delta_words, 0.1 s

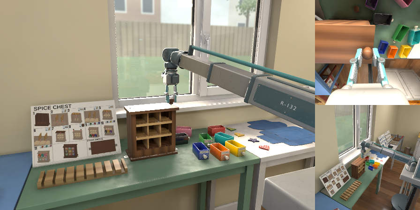R 70 232 1117, 1 100 0, 92 -1 40, 28. Base. Camera 1318, 0 23 97, 100 0 0

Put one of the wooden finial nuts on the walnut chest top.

R down 4 tipaway 0 close 28
